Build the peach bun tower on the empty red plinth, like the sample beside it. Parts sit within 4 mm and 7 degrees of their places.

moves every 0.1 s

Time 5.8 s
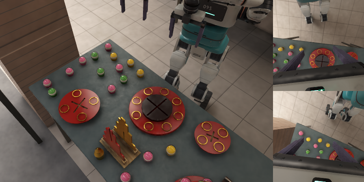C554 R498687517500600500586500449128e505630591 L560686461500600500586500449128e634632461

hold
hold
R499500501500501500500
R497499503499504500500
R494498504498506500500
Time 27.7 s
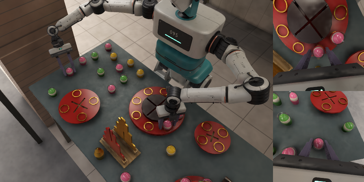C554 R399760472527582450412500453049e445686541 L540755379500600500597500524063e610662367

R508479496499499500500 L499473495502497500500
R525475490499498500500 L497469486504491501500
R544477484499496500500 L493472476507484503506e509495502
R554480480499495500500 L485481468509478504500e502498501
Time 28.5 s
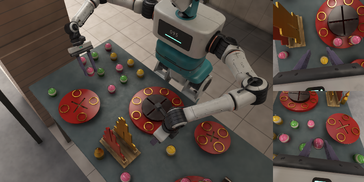C554 R436744458532581452417499444049e450679556 L526741356484597516571500571069e608663366

R560489481500494499500 L466504459506473508500
R561490482499494499500 L466504458504473509500
R561492483499493499500e497494491 L465504458503472510500
R560495482500493499500e494492483 L463505460502472510500e480510501
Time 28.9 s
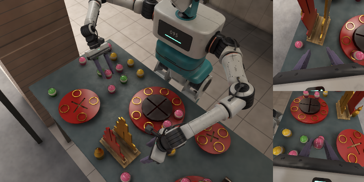C554 R466740449537581455424499435049e449677555 L509743336463592513530499595069e599669366

R560497482500493499500e492494475 L461506461501472510500
R561500482500492500500e491493470 L459507463500472511500
R560502481500493500500e491492463 L460509465499472511500
R559503480500493500500e492491457 L465507471498476509500
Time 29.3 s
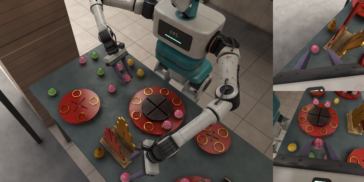C554 R493740440542582460431500427049e445674541 L492746320447585495489499599069e588674367

R559504480500493499500e495492449 L473505478498482507500
R560505480500494499500e498490446 L485503488498490505500
R560505479500494500500e503490440 L494501496
R559504479499495500500e510492437 L499500499
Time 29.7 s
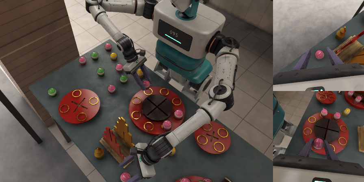C554 R520742431545582465439500421049e444669516 L486746315444582486476500597069e583676369

R559504479499495500500e516492437 L500501500500500500500
R559505479500495500500
R559506478500496500500
R557508479499496500500
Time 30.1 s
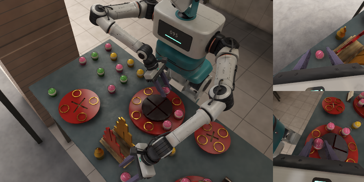C554 R546745423547583469445500417049e454666487 L486747315444582486476500597069e583677369

R553510481499496500500
R537513486
R518516491e514508482
R505511495e507504492
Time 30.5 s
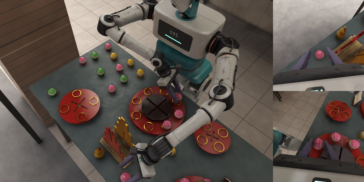C554 R560751418548582470447500415049e465670471 L486747315444582486476500597069e583677369

R501503498500499500500
R500501500500499500500
hold
R499500499
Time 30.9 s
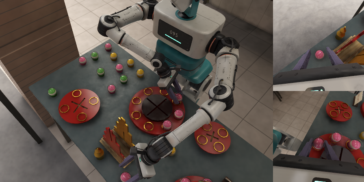C554 R560751417549582470448500415049e465670471 L486747315444582487476500597069e583677369

hold
L500501500
R499504500 L500512500
R499508500 L500526501
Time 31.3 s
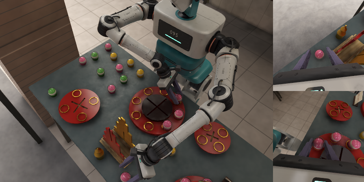C554 R560753417548582470448500415049e465670471 L486751315444582487476500597069e583678369

R500509500 L500532501500500499500
R500507500 L500529501
R500504500 L500518501
hold
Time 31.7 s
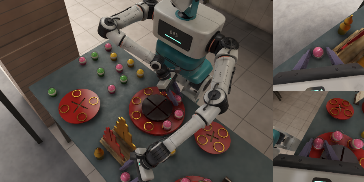C554 R560755417549582470448500415049e465672470 L486761316445582487476500597069e581685369

R500500500
R500500500500500500515 L500500499500500500476
hold
R500500500
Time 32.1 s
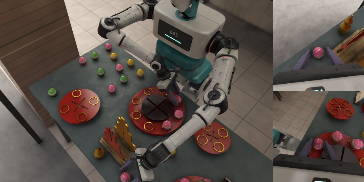C554 R560755417549582470448500415051e465673470 L486761316445582487476500597069e580685369

hold
hold
L500500501
hold
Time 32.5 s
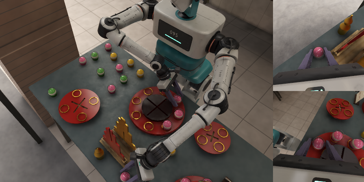C554 R560755417549582470448500415064e465673470 L486761316445582487477500597048e581685369

hold
R496490502 L504489502
R490481506500498500500 L510478507500502500500
R475481517500494501500 L524477518500505499500
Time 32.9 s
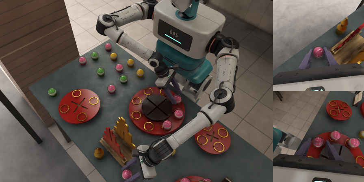C554 R557750419549582471450500413064e463670473 L490755318444582488479500598048e585680368

R460486529500491501506 L538484530500508498500
R454489538501489501500 L544486539500507499500
R455492544501488501500 L543487547501505501500
R459494549501487501500e475505561 L536489554501503502500e555487503
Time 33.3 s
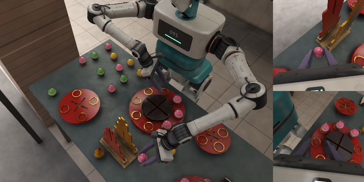C554 R539745434552583478462499407065e449670496 L506749333444582492487501599048e610669365

R461495553501486502500e481504562 L526492559501500502500e547499505
R461495554501486502500e487505563 L514494562501497502500e531503505
R460495553502487502500e493505564 L505496564500495501500e512499503
R458495552502487503500e500505563 L501499563501494499500e497495500
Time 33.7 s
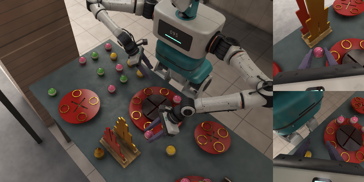C554 R520742460553584491484499401070e443672525 L514746364442581489482501598048e624668367

R456496551501487503500e506506561 L501502559501494498500
R455497550501487503500e511507558 L501509541501496498500
R456499550501487503500e515508552 L501515521501498499500
R456501549501487503500e518508548 L501512508
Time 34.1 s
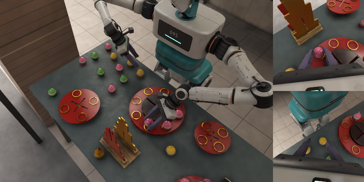C554 R503741480551586499501498400070e448676552 L515750379445582486476501597048e619668366

R455502550501486503500 L500504502501500500500
R454504550501486503500
R454506549502487503500
R454507549502487503500
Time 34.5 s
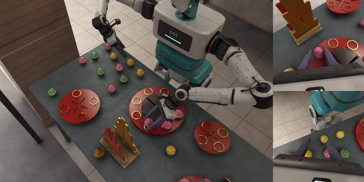C554 R481743504547588510523498403070e458681570 L515751379445582487477500597048e619669366

R453507549501486503500
R453508549501486503500
R454508548501487503500
R461507541500489503500
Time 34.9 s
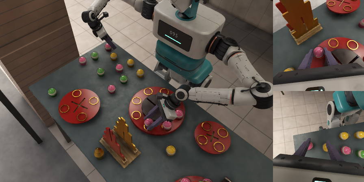C554 R461746525541589517541498409070e466684580 L515751379445582487477500597048e619669366

R470506533501491502500
R482503519501494502500
R493501507
hold
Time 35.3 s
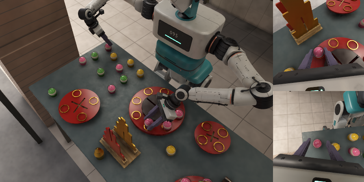C554 R455747531539590520547499412070e468684582 L515751379445582487476500597048e619669366

hold
R499515500501500500500 L500505500
R499529500 L501510500
R499532501501500500500 L501511500
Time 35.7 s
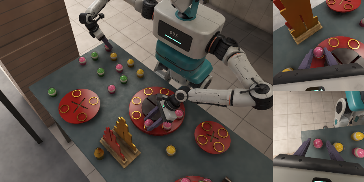C554 R455755532539590521548500412070e467684581 L515754379445582487477500597048e618670366

R500528501501499501500 L500507500
R500517500 L500503500
L500501500
hold
